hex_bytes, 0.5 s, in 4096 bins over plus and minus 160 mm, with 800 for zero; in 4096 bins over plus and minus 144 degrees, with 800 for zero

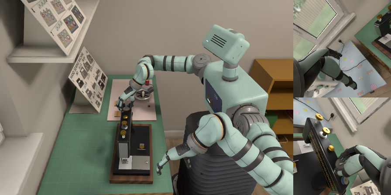R -76 721 889, 0 100 0, -91 0 -42, 28, tips 13 20 104, 20 59 105, 5 60 105. L 107 623 473, 0 100 0, 98 0 18, 81, tips 13 10 103, 18 -89 104, 3 -90 105. Base. Camera 966, 2 59 81, 100 -3 0

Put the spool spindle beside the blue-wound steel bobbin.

8027F981B800800800D71800800800800800800800800800800800800800800800000800800800800800800800800800800800800
